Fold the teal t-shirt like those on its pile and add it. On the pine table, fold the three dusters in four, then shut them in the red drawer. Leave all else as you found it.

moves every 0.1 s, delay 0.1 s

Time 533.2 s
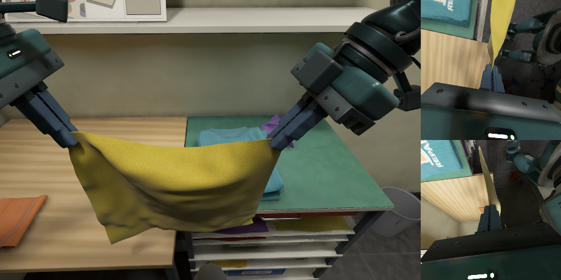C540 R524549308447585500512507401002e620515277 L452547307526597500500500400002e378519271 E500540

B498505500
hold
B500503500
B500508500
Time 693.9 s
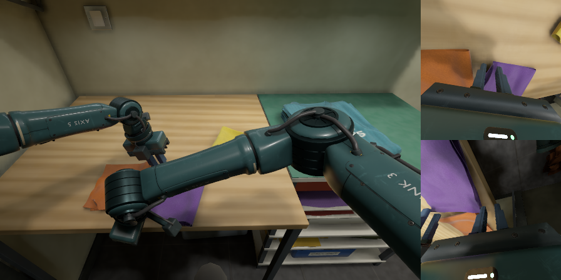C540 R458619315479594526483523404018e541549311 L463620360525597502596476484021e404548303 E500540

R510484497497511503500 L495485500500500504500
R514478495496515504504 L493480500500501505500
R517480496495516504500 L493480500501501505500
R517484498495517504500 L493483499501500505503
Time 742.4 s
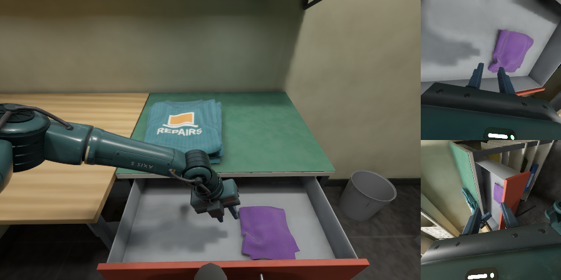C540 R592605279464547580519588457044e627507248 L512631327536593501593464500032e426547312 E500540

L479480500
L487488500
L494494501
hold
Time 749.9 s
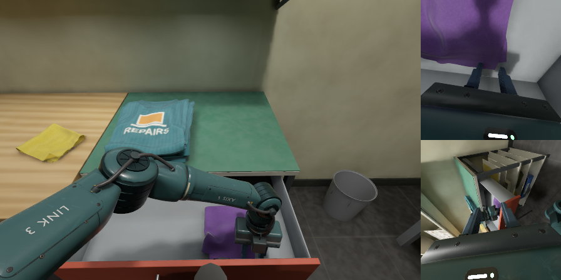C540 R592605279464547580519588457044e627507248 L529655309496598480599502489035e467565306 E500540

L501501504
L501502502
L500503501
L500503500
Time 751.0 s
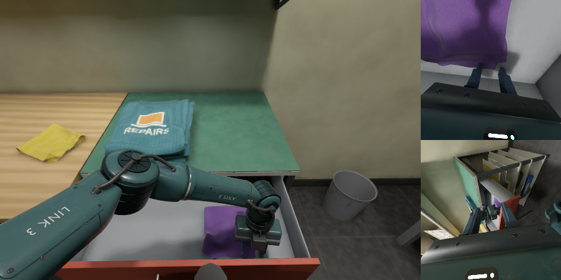C540 R592605279464547580519588457044e627507248 L529655311496598480599502490035e468566306 E500540

L498503500500500500492
hold
L499503500500501499494
hold
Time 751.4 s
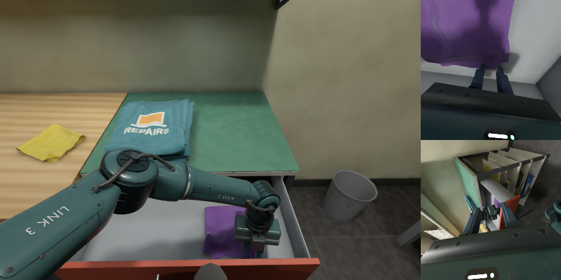C540 R592605279464547580519588457044e627507248 L529655311496598480599502489022e467566306 E500540

L498503500500500499494
hold
L498502501500500500496
hold
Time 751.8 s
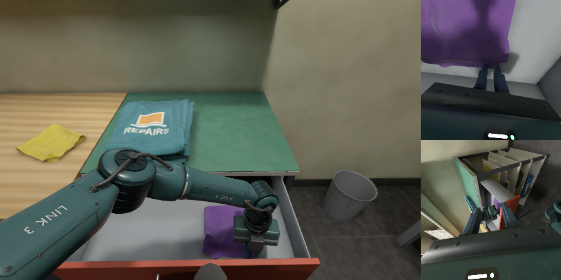C540 R592605279464547580519588457044e627507248 L528655311497598480599501489012e466566306 E500540

L498502500500500500496
L497502500
L497502501500500500495
hold
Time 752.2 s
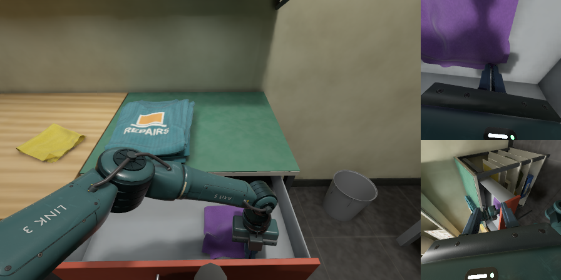C540 R592605279464547580519588457044e627507248 L527655311497598480599501489001e466566307 E500540

hold
L499501500
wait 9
L499500500
L499497500500500500510
L500493500500500500508
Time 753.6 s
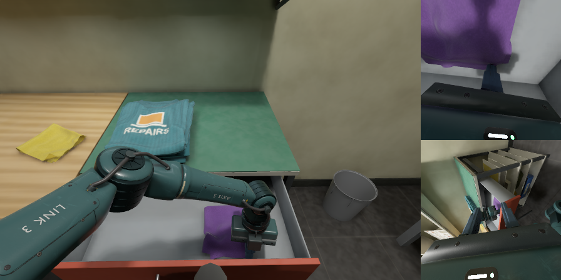C540 R592605279464547580519588457044e627507248 L527655311497598480599501489000e465565307 E500540

L501490500500500500521
L501489500
L501490501500500500535
L501491501
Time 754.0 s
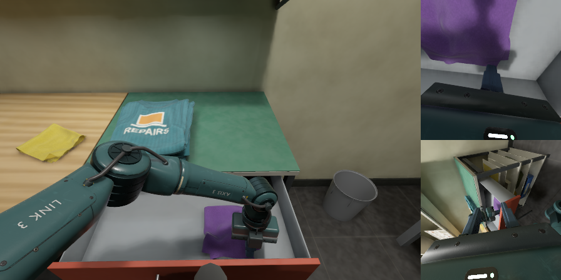C540 R592605279464547580519588457044e627507248 L527651311497598480599501489003e464563308 E500540

L502492501499500500528
L502494501
L501497501
hold
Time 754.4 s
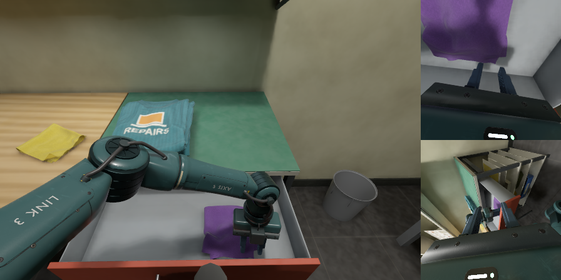C540 R592605279464547580519588457044e627507248 L528648312497598479599501489039e464561308 E500540

L500500500
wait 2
L501501500501500501500
L501504500501501502494
L502508500501502503500
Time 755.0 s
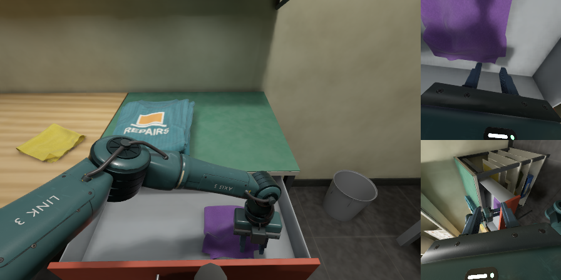C540 R592605279464547580519588457044e627507248 L528648312496598480599502489039e465561308 E500540

L503510499501503503495
L502509500501504503500
L501509500502504503500
L500508500
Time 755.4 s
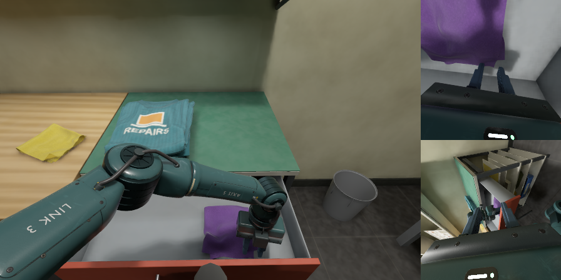C540 R592605279464547580519588457044e627507248 L529652312490598482598507484030e469563306 E500540

L500506500
L500506501
L501505500
L500503500
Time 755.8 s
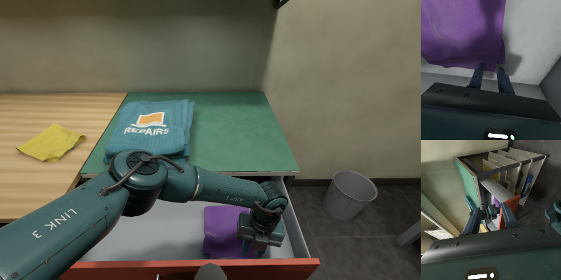C540 R592605279464547580519588457044e627507248 L529655312489598483598508483030e471565305 E500540

L500502500
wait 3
L499502500500500501495
hold
L498502500500500501491e499504499
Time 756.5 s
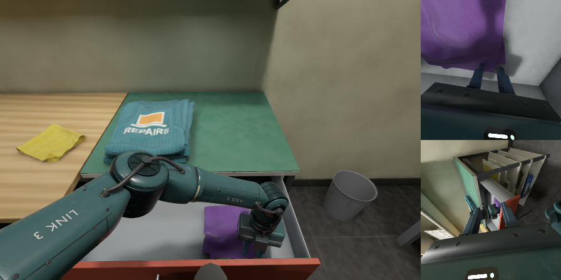C540 R592605279464547580519588457044e627507248 L529655312488598483598509483029e472565304 E500540

L498502500e498506499
L498502500500500501496
L497502500
L497502500500500501496
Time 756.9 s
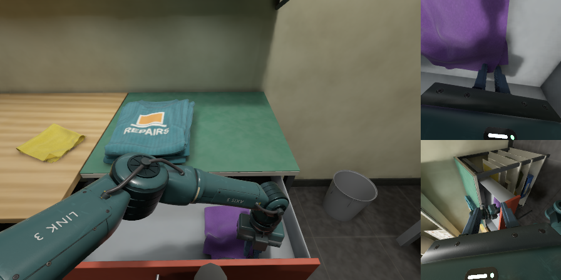C540 R592605279464547580519588457044e627507248 L528655312487598484598510483016e472567304 E500540

hold
L498503499500500501497
L497503500
L497503500500500502497
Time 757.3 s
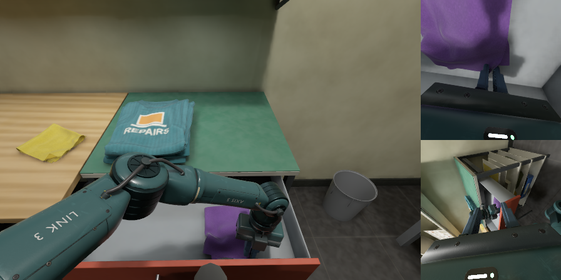C540 R592605279464547580519588457044e627507248 L527655312486598484598512483010e472566304 E500540

L497503500
L497503499
L496503500500500501500
hold
